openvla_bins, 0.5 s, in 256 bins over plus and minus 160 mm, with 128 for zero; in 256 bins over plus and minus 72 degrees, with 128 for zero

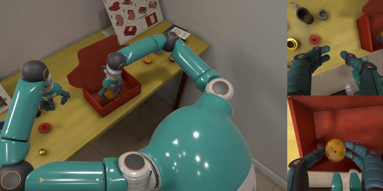R -163 -4 1045, -24 55 80, 74 -43 52, 40, tips 0 -29 145, 12 28 146, -12 28 146. L -341 33 868, -7 44 89, 92 -32 23, 23, tips 0 21 145, 12 -19 146, -12 -19 146. Base. Camera 883, 5 -63 -78

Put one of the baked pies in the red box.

126 148 153 128 128 128 51 128 127 128 128 129 128 128 129 128 128 128 128 128 128 128 48 128 128 128 128 128 128 128 128 128 128 128 128
